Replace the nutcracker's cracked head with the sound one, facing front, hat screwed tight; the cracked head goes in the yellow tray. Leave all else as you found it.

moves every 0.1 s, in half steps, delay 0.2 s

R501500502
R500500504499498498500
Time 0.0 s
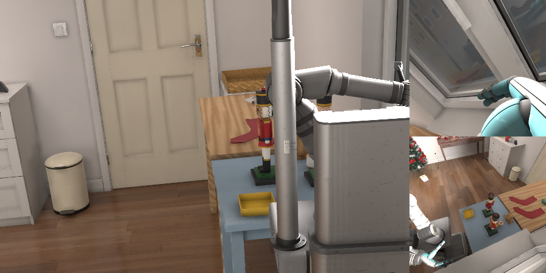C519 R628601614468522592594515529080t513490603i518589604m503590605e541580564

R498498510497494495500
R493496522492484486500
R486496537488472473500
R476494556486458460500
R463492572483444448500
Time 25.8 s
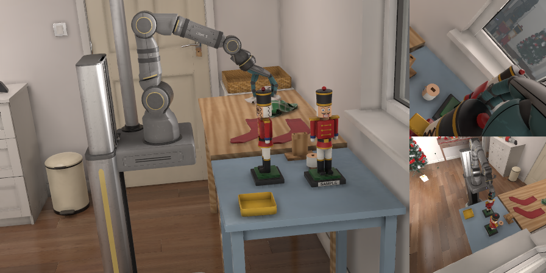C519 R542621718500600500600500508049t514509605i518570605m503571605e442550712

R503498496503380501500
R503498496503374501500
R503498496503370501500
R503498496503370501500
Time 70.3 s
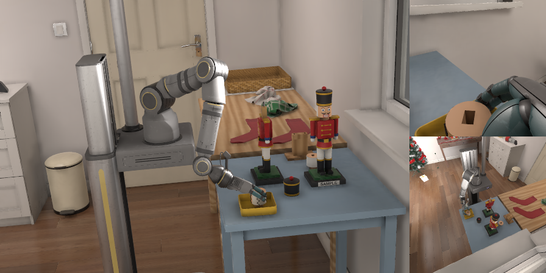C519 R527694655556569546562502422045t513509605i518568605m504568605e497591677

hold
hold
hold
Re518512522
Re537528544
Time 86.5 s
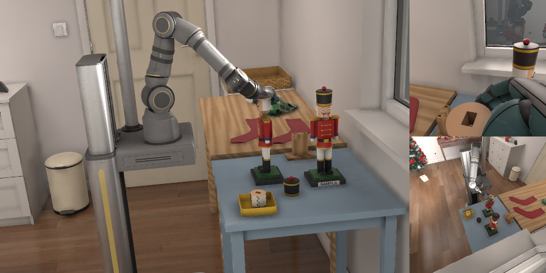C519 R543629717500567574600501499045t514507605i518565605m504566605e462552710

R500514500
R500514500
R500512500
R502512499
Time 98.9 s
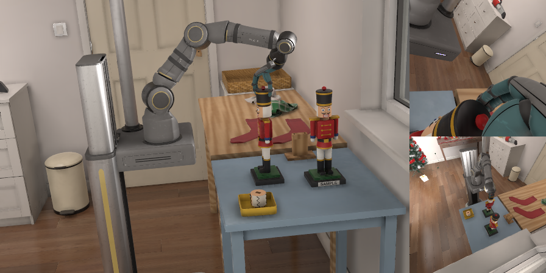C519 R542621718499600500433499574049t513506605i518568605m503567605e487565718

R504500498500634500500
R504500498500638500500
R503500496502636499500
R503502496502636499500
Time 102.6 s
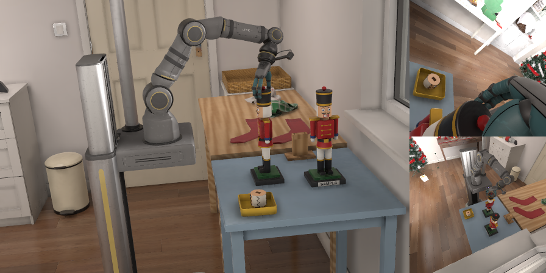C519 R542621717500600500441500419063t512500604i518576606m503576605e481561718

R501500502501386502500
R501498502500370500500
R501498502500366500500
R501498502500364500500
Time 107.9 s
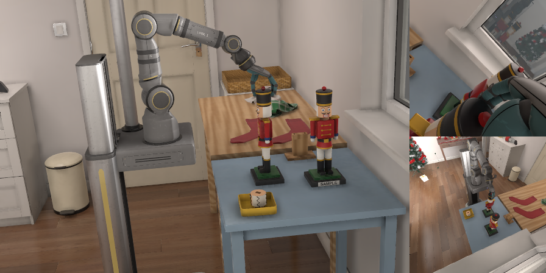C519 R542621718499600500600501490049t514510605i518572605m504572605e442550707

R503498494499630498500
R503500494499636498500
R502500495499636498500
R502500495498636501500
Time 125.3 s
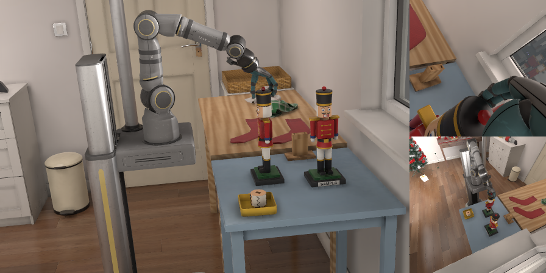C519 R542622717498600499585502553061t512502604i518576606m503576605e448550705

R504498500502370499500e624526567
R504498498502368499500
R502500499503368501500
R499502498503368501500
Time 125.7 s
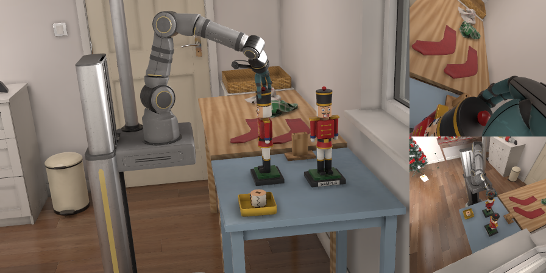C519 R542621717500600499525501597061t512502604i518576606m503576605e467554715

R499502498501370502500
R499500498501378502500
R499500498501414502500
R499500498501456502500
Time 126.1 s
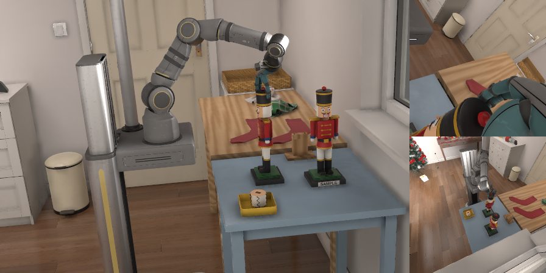C519 R542622717501600500457501590061t512502604i518576606m503576605e481561718

hold
hold
hold
Rt501503500i500498500m500497500
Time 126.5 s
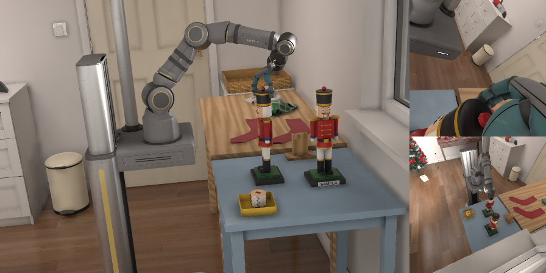C519 R542622717500600500433500574061t512502604i518576606m503576605e487565718

Rt501505500i500496500m500495500
hold
Rt500505500i500496500m500495500
Rt500505500i500496500m500500499
Rt499500500i500501500
Rt500508500i499496500m500497500
Rt501516498i499490499m500493499
R500498500500508500500t502522497i499485499m500491499
R500498500500544500500t501521497
R500498500499588498500t501522496i500485498m500490498
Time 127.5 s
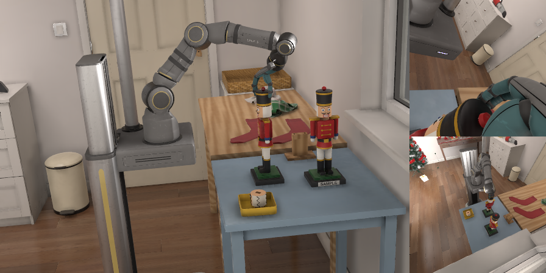C519 R542622717500600500433500575051t513508605i518572606m503572605e487565718

R500498500499622498500m500490499
R500498500500634500500
R502498499502636499500
R502498499502634499500
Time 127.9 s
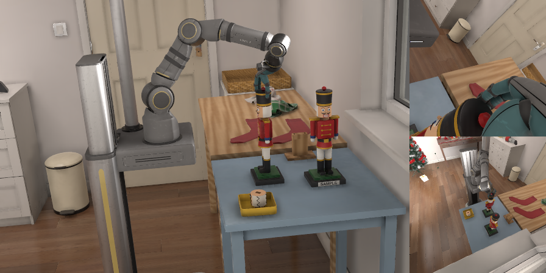C519 R542622717500600499470501595049t513509604i518571605m503571605e480560717

R502498499500634500500
R504500498498634501500
R503500496500624500500
R503498496499614498500
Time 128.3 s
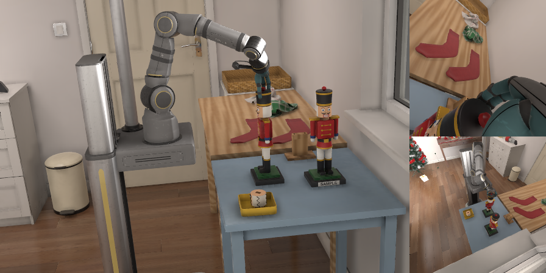C519 R542622718499600500557501582049t513509604i519571605m503571605e454551708

R503498496499606498500
R505498497499600498500
R505498497499598498500
R504498495497600499500
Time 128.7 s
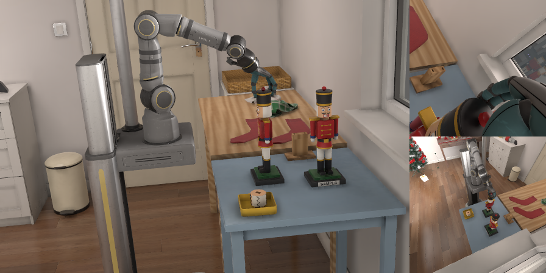C519 R542622718499600500594501533049t513510604i519571605m503572605e444550704

R504498495498606501500
R504498495500614500500
R503498494499624498500
R503498494499630498500
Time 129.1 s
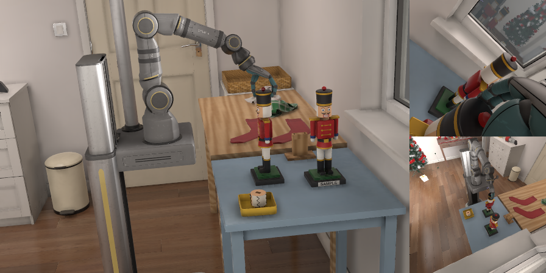C519 R542622718499600500594501466049t514509604i519571605m503571605e445550710

R502498495499634498500t499522496m501490498
R502498495499636498500
R500498496499636498500
R500498496500636500500
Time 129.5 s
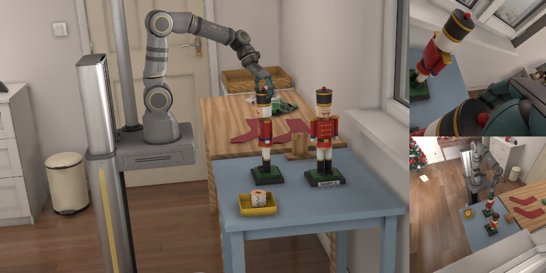C519 R542622718500600500552500415049t514509604i519570605m503571605e456551713

R497498495500636500500
R498498496500622500500
R498498496498580501500
hold
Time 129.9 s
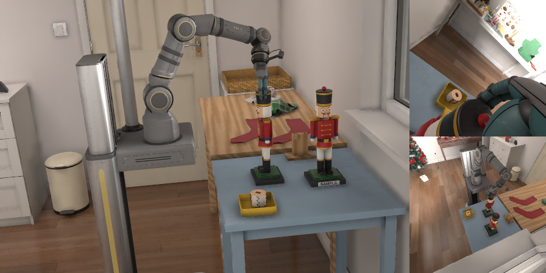C519 R543622717501600500473500404049t512508604i519570605m504570605e475557717

R496498497500510500500
hold
hold
R499498498501496502500t501516498i499492499m500495499
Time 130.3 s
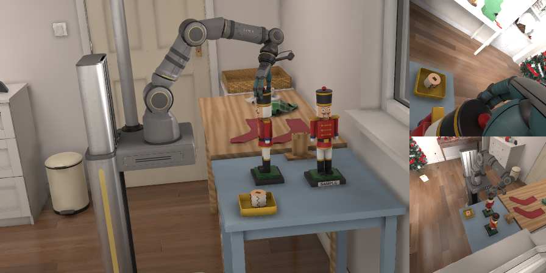C519 R543622717500600499441500419049t512508604i519570605m504570605e482561718

R499500498501492502500t500504500i500498500m500499500
R499500498500480500500t500499500i500501500m500501500
R499500498500462500500t500499500i500502500m500502500
R500500500500430500500t500499500i500502500m500502500
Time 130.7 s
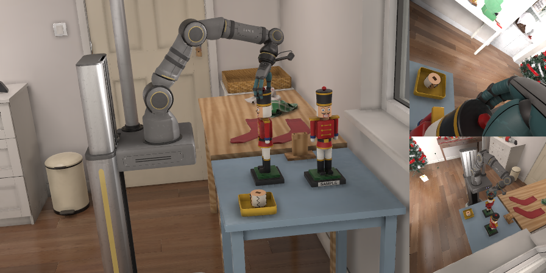C519 R543622717500600500442500419050t512507604i519570605m504571605e482561718

R500498500500398500500t499499500i500503500m500503500
R500498500500378500500t499495500i500505500m500505500
R500498500500372500500t500496500i499504500m500503500
R499498498500370500500t500498500
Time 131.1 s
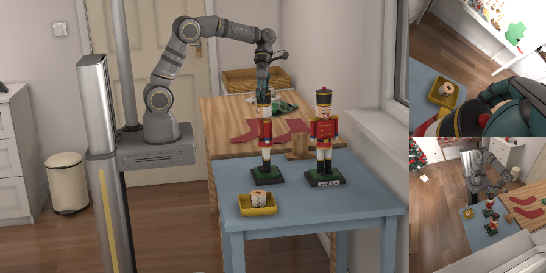C519 R543622717500600500484500401056t512504604i519573605m504573605e471555716

R500498500500370500500
R497498499500370500500
R500498500501372502500
R500498500500380500500t500501500
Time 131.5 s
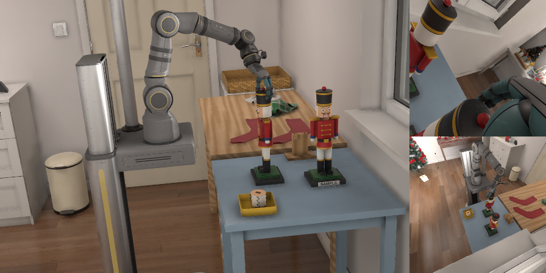C519 R542622717500600500551500414062t512502604i518576605m504576605e457551713

R502498499502390499500
R502498499502398499500
R502498499500402500500
R503498496499402498500
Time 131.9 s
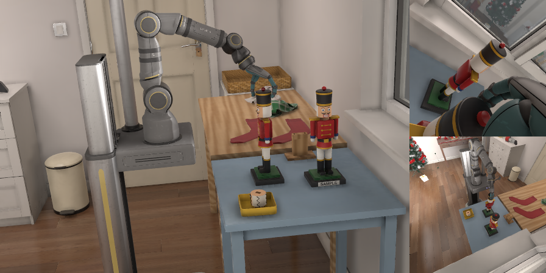C519 R542622718499600500595501470061t512502604i518576605m504576605e443550710

R501500497500400500500
R501500497500394500500
R502500499500388500500
R503498501501380497500
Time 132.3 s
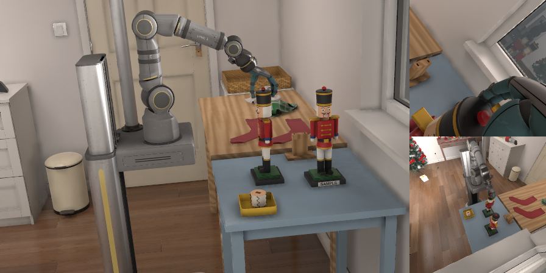C519 R542622717499600500596501528061t512502604i518576605m504576605e444550705

R504496500501374497500
R502498499502370499500e626530562
R502500499503368501500
R500500500501368502500
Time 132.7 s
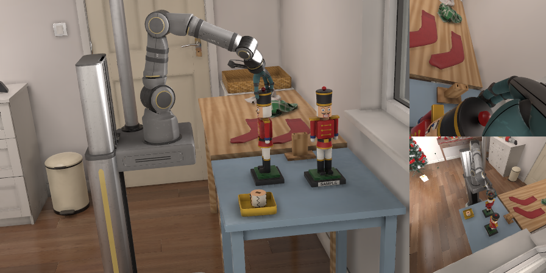C519 R542622717500600499555501583061t512502604i518576605m504576605e458551710

R499500498501370502500
R498502496501370502500
R499502498501386502500
R501500497501426502500
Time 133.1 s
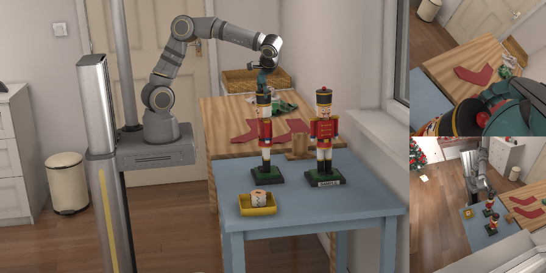C519 R542622717501600499479501598061t512502604i518576605m504576605e478559717

R500498500
R499498498
hold
hold
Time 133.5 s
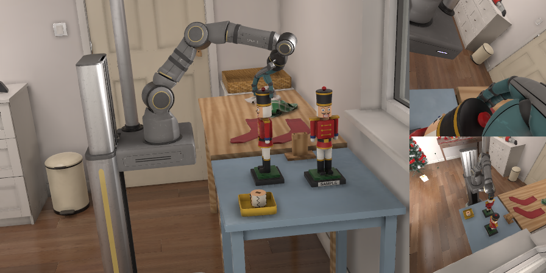C519 R542622717500600500433500574061t512502604i518576605m504576605e487565718

Rt500506500i500495500m500496500
Ri500494500m500495500
Rt500506500i500494500m500495500
Rt500506500i500499500m500498500
Rt501510500i500494500m500497500
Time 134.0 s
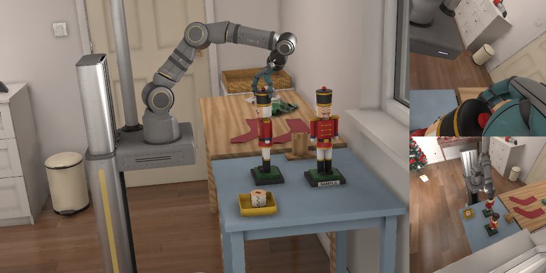C519 R542622717500600500433500574053t512507604i518572605m504572605e487565718

Rt502522497i499486499m500493499
Rt503533493i499477497m500488498
Rt502533492
R500500500500516500500t502533492i499476496m500487498
R500500500500556500500e473480501
R500500500500596500500
R500500500502620499500
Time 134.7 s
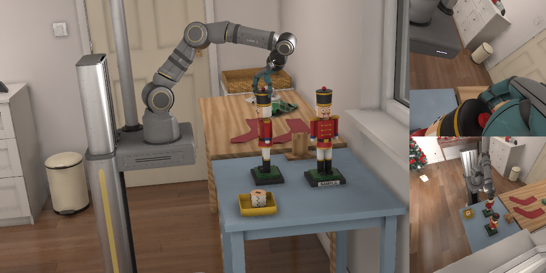C519 R542622717500600500437500578049t513509605i518570605m503571605e487565718

R502502499502626499500
R502502499500626500500
R504502498500628500500
R504502498500628500500
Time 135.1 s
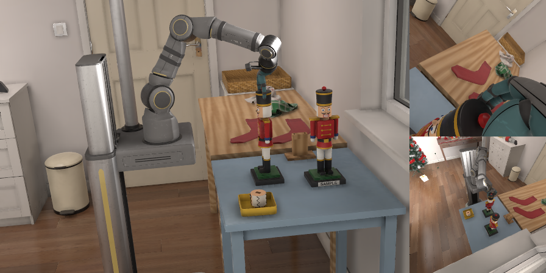C519 R542622717500600500511500599049t513509605i518570605m503571605e471555716

R504504498500626500500
R503504496500620500500
R504504495499614498500
R504502495499606498500
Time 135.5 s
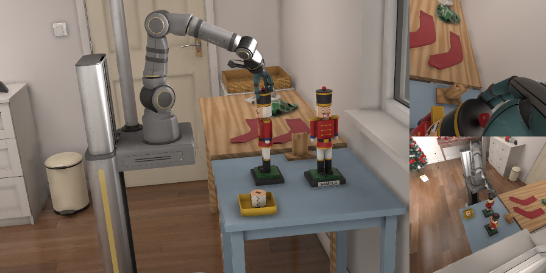C519 R542622718499600500571501571049t513510605i518571605m503571605e455551709

R504502495499600498500
R504502495499598498500
R504504495498598501500
R503502494498602501500
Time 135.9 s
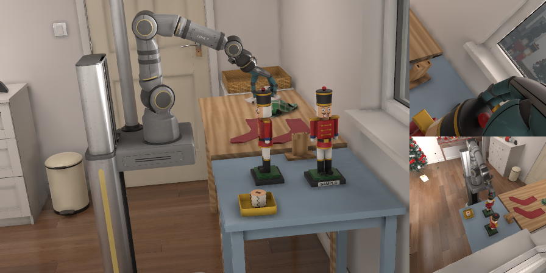C519 R542622718500600501599500514049t513510605i518571605m503571605e443550704

R503502494498610501500t501533491
R503502494497620499500
R503502494497626499500
R502502492498628501500
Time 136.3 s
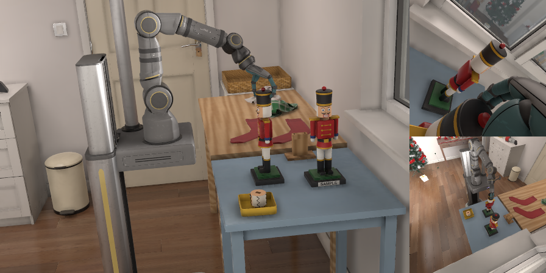C519 R542622718500600501584501446049t513510605i518571605m503571605e447550711

R501502493498624501500
R501502493498614501500
R499502494498600501500
R499502494499584503500
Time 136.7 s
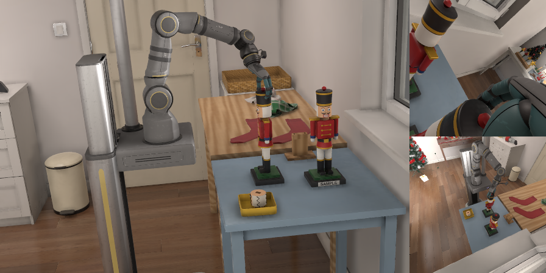C519 R543622718501600501534500406049t513509604i518570605m503571605e459551714

R498502496499570503500
R498502496499556503500
R498502496499538503500
hold
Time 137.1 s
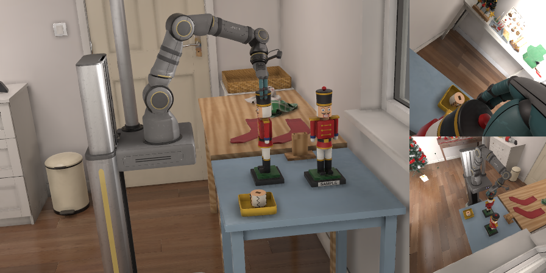C519 R543622717501600500485500401049t510509604i518570605m504571605e472556717

R496502497501508502500
R496502497
Rt506534492i499479496
hold
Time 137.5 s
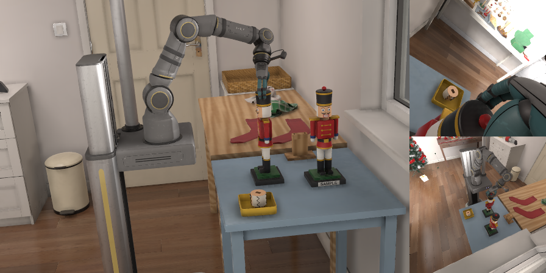C519 R543622717501600500473500404049t509509604i518569605m504571605e475557717

R496502497499520503500t507535491
R496502497499542503500
R496502497501544502500
hold
Rt508535491
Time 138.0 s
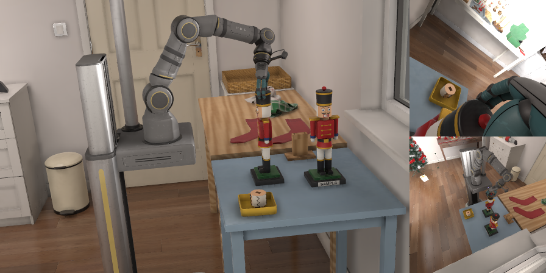C519 R543622717501600499464500407049t510509604i519569605m504571605e477558718

hold
hold
R499502498499518503500
R497502499499530503500
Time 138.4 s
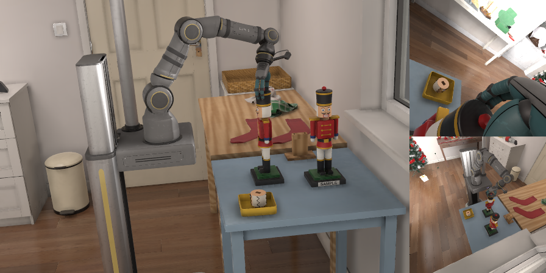C519 R543622717501600500454500411049t510509604i519569605m504571605e479559718

R497502499501530502500
Rt509535491
hold
R497502499
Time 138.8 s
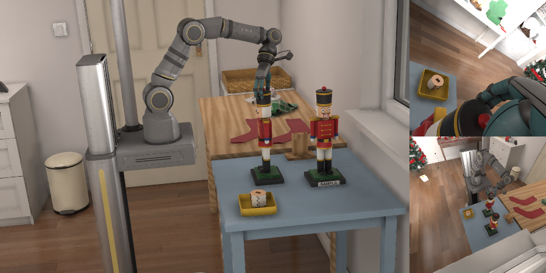C519 R543622717501600499444500417049t510509604i519569605m504571605e481561718

hold
Rt507527495i498484498m499491499
Rt502509500i499494500m500497500
R497500499t500499500i500501500m500501500
Rt500499500i500501500m500501500
R499498498t500499500i500502500m500502500
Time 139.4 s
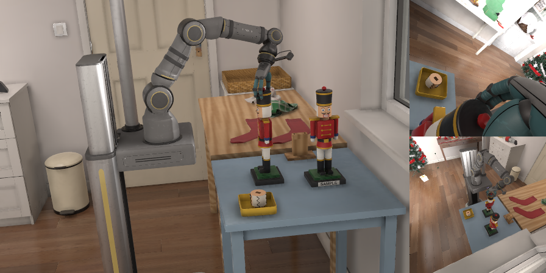C519 R542622717501600500442501419051t511507604i520570606m504571606e481561718

R501494497t500499500i500502500m500503500
R501488497t500495500i500506500m500506500
R501476497t501489500i499510500m500510500
R499464498500498500500t502486499i499514499m500514499
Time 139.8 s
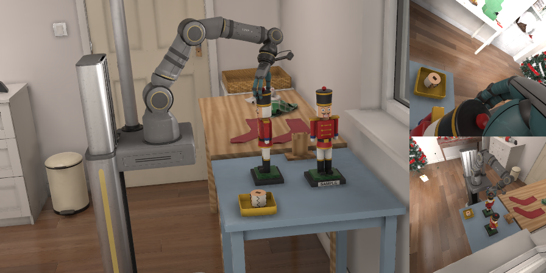C519 R542622717501600500441500419056t511505604i520572606m504574606e481561718

R495450498500492500500t502488498i498512498m499512499
R488442499500482500500
R474444498500470500500
R461452498500460500500t500499500m500501500
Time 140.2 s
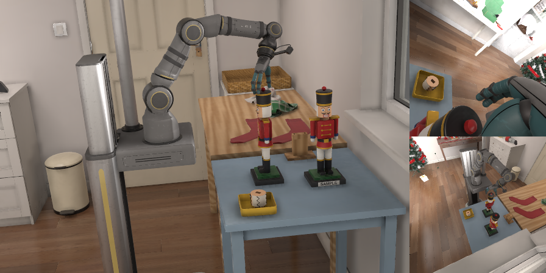C519 R541614717501600500445500417080t513490603i518588604m503589605e479559718

R450464495500456500500i500501500
R445472495498456501500
R447482494499458503500
R452488494499462503500
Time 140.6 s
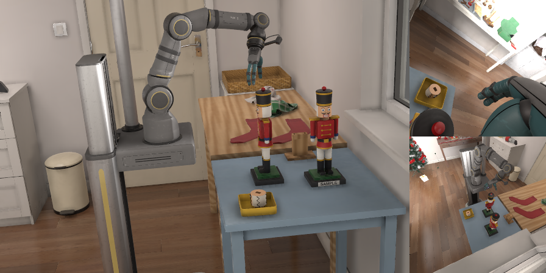C519 R535607717501600500464500407080t513489603i518589604m503590605e470555716

R459494495501470502500
R468496495500478500500
R482498496500486500500
R493500499
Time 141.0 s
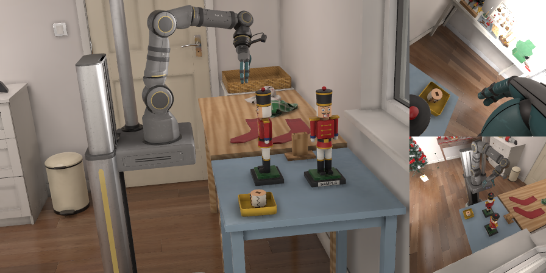C519 R526605716500600500487500401080t513489603i518589604m503590605e454551713

hold
hold
hold
hold
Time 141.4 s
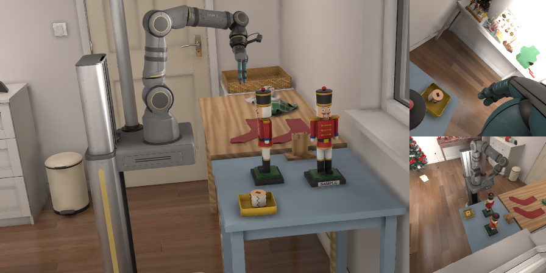C519 R525605716500600500490500401080t513489603i518589604m503590605e452550713

hold
hold
R504498498
hold
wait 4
